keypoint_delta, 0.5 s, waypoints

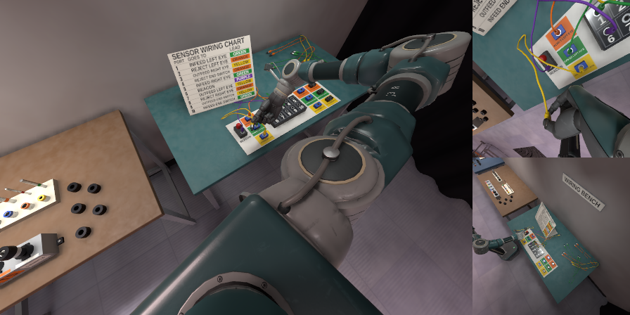R 70 518 413, -70 20 -69, 8 98 20, 1, tips 16 36 124, 16 60 125, 7 45 63, -10 43 56, -22 42 51. Base. Head -44 64. Camera 719, 0 90 44, 100 0 0

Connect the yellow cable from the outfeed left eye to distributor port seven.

R578462520490596566494579579t501523490i505476489m500500500r500499499l500500500 B500500500 E500500
